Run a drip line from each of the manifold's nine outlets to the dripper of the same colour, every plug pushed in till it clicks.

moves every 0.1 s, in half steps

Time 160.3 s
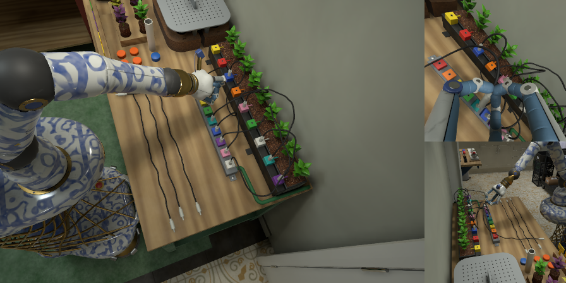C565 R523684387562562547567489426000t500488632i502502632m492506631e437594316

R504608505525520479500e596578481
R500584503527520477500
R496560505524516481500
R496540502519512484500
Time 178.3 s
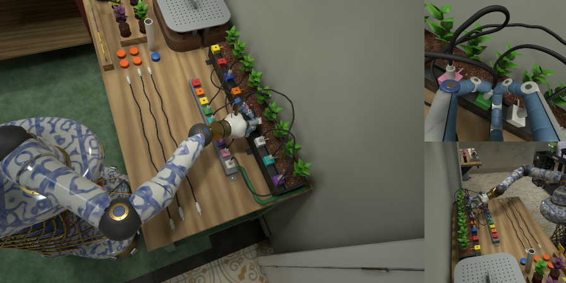C565 R559703369580537547548507413001t500485632i504501632m497505632e464663274

R500514500
R500506500
hold
hold
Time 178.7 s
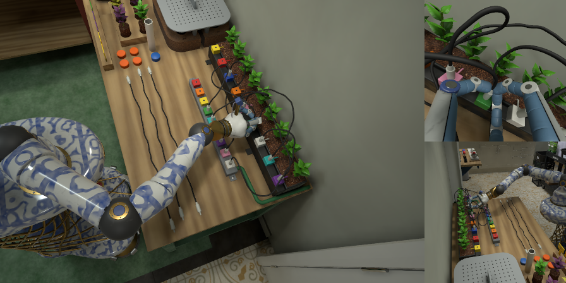C565 R559702369580537547548507413001t500485632i504501632m497506632e464662274

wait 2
R501506498t500520486i476488474m522484474
R502504497t500513491i485493484m513489484
R500500497t500501498i503503497m496499496
R495494494t500495501i513509500m486505500
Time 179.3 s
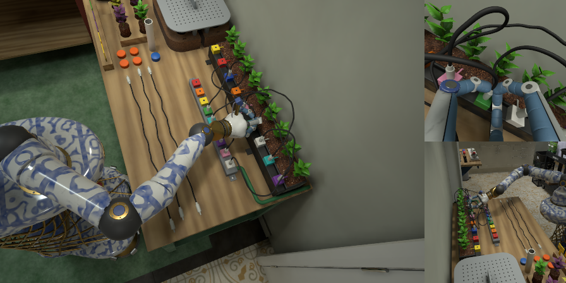C565 R559702369580537547548507413003t500484632i504502631m495507632e463662274

R486484489t500494501i515510501m485505501e491486486
R473476483t500494501i514509502m486505502e483480475
R458478476t500497500i506504501m490503501e475476464
R439478468500500503500t500499500m493502500e463466453
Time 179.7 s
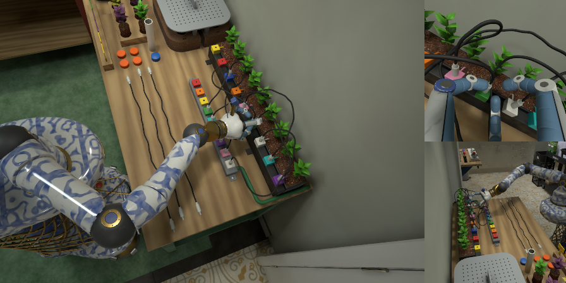C565 R554698365580537547548507412029t500478633i519511632m480512632e460659269

R418472452502498511500t500501500i499499500m496501500e446438442
R402466447505496524500m498500500e428402442
R390464461507498535500m500499500e423372463
R387468484508500543500m501499500
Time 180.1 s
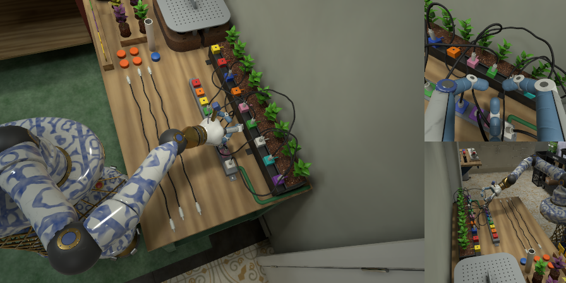C565 R533691355573547549547517413030t500479633i518511632m477512632e446642257

R402478532507504548500m502498500
R420486578508506550500m504499500e496378579
R436496607506510549500e523412597
R446498617504514548500e539446601
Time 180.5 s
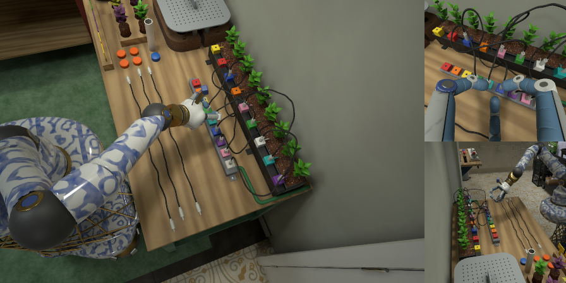C565 R514687368556567549533536413027t500479633i518511632m480511632e444618270

R448500621503518547500e548474600
R448500618503520547500m501500500
R442504616500524547500
R436510610497530545500
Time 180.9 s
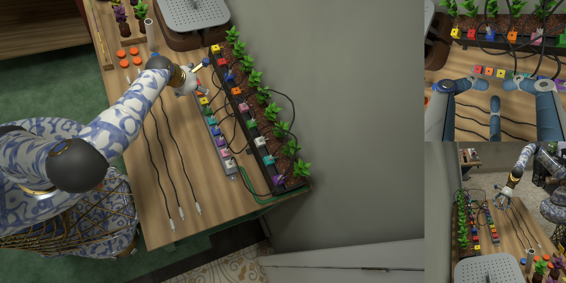C565 R502688393536583542505544410026t500479633i518511632m481511632e454615292

R427516602495534541500
R418522594493536540500
R410528585491542538500e513508607
R407532578489546534500e506510606
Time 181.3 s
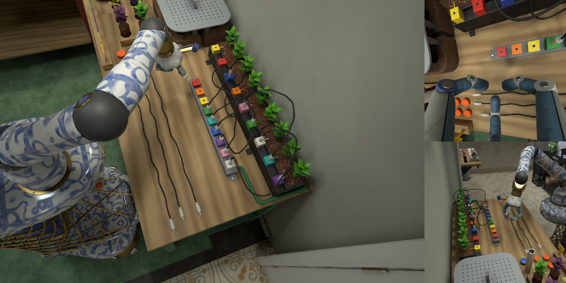C565 R484692414519594530466535412026t500479633i518511632m482511632e459615317

R405538574487548530500
R408548571484550528500
R422570562482554524500
R439588549480558520500
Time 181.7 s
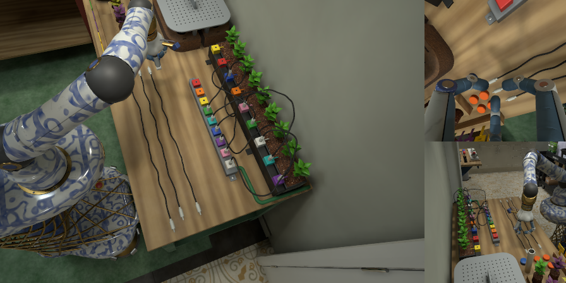C565 R464703429506599513430514430026t500479633i518511632m482511632e458620342

R463588530484554515500
R483576513487546508500
R496556502491534506500
R500538500493522502500
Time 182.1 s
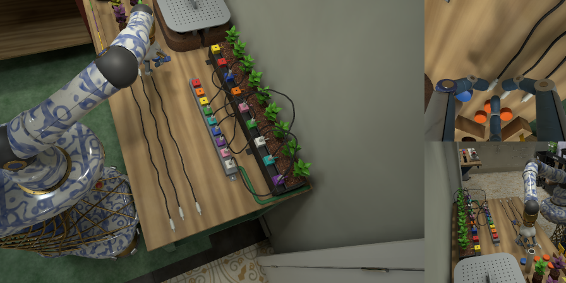C565 R459718432501600502410501456026t500479633i518511632m482511632e457629355

R500522500497512500500
R500508500
hold
hold
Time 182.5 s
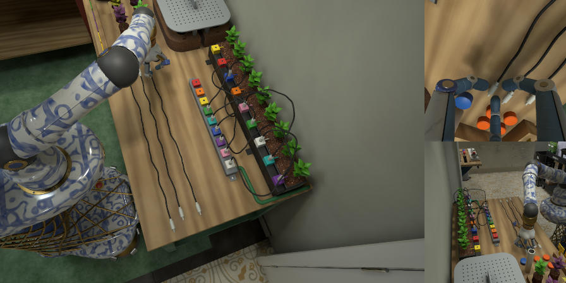C565 R459722432500600500407500463026t500479633i518511632m482511632e457631357

hold
hold
R491518498
R482532497500502500500
R485536496
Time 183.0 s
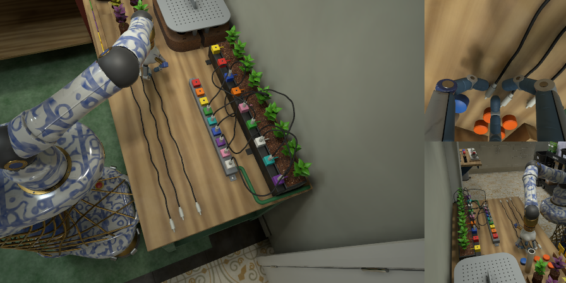C565 R457726432500600500407500464026t500479633i518511632m482511632e457632357

R491532498
R496528499
R498522499
hold
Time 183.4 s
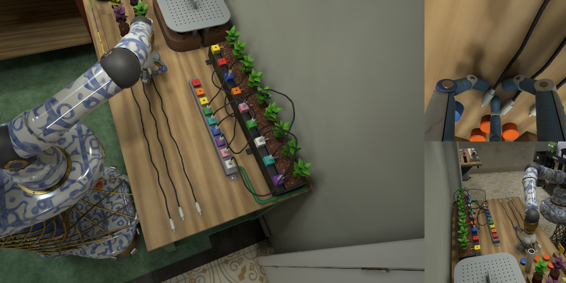C565 R456731432500600500407500464026t500479632i518510632m482511632e457634358

hold
Rt500502501i498499501m502499501
Rt500504501i496498501m503498501
Rm503498501
Rt500504500i496498500m504497500
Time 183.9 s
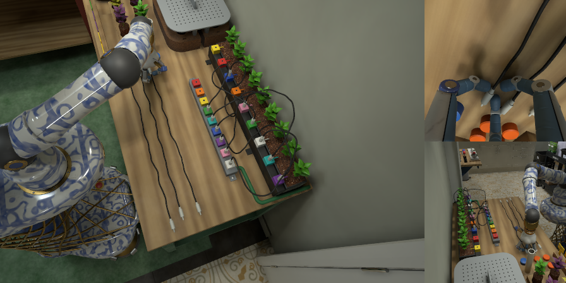C565 R456730432500600500407500464019t500483632i515509633m484509632e457634358

Rt500504500i496498500m504497500
Ri496498500m504498500
Rt500498500i496498500m499500500
Ri496498500
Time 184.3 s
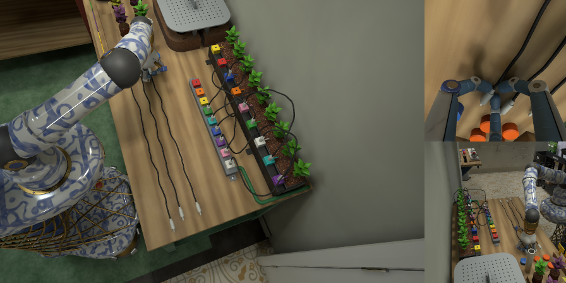C565 R456731432500600500407500464013t500485632i511507632m487508632e457634358

Ri496497500
Ri496498501
Ri496498501
Ri496498501
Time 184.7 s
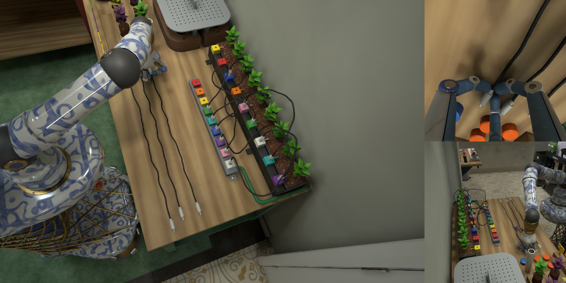C565 R456731432500600500407500464011t500483632i506504632m486508632e457634358

Ri496498501
Ri496497501
Ri496497501
Rt500501501i500499500
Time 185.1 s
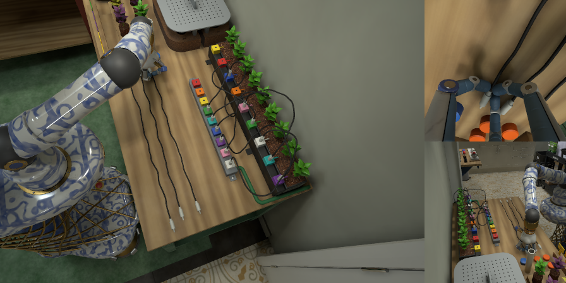C565 R456731432500600500407500464008t500483632i502502632m486508632e457634358

Rt500509496i491495492m510494494
Rt500516490i483490481m520489484
Rt500520485i477486472m524486477
R500496500t500519486i477486473m521488480
